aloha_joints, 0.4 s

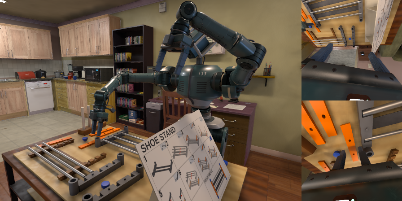R joints 96 53 -112 81 -90 61 -153, 569 -356 66, 24 1 -97, -3 100 0, 38. L joints 115 22 -78 66 -82 100 -152, 557 99 421, 29 -18 -94, 35 93 -7, 110. Torso joints 385. Base. Camera 1092 443 436, -77 -60 -20, -62 79 0
[2.009, 0.379, -1.356, 1.148, -1.429, 1.738, -2.649, 1.00, 1.668, 0.927, -1.954, 1.407, -1.572, 1.058, -2.670, 0.34, 0.385, 0.000, 0.000, 0.000]

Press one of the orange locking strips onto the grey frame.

[2.008, 0.379, -1.356, 1.147, -1.429, 1.737, -2.649, 1.00, 1.632, 0.885, -1.947, 1.332, -1.557, 1.038, -2.703, 0.34, 0.385, 0.000, 0.000, 0.000]
